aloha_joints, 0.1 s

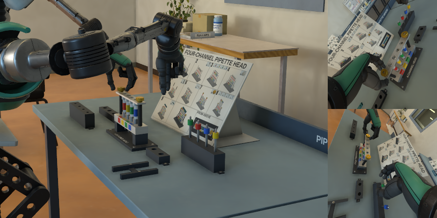R joints 124 71 -105 108 116 -62 -26, 485 -219 218, 0 1 -100, 51 86 1, 37, tips 15 20 125, 24 73 126, 6 72 125, -10 40 66, -21 39 59. L joints 156 35 -147 123 95 -26 44, 467 84 165, 0 1 -100, -83 56 1, 34, tips 15 -22 124, 23 -72 125, 7 -71 126, -10 -40 66, -21 -39 60. Torso joints 230. Base. Camera -206 -1621 548, 43 87 -24, 90 -44 0
[2.715, 0.605, -2.564, 2.155, 1.650, -0.447, 0.773, 0.36, 0.015, -0.022, 0.124, 0.023, -0.072, 0.125, 0.007, -0.071, 0.126, -0.010, -0.040, 0.066, -0.021, -0.039, 0.060, 2.157, 1.234, -1.837, 1.879, 2.032, -1.080, -0.458, 0.39, 0.015, 0.020, 0.125, 0.024, 0.073, 0.126, 0.006, 0.072, 0.125, -0.010, 0.040, 0.066, -0.021, 0.039, 0.059, 0.230, 0.000, 0.000, 0.000]

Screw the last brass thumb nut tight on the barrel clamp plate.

[2.692, 0.560, -2.482, 2.193, 1.405, -0.663, 1.337, 0.36, 0.015, -0.022, 0.124, 0.023, -0.071, 0.125, 0.006, -0.071, 0.126, -0.010, -0.040, 0.066, -0.021, -0.039, 0.059, 2.157, 1.234, -1.837, 1.878, 2.033, -1.080, -0.458, 0.39, 0.015, 0.020, 0.125, 0.024, 0.073, 0.126, 0.006, 0.072, 0.125, -0.010, 0.040, 0.066, -0.021, 0.039, 0.059, 0.230, 0.000, 0.000, 0.000]
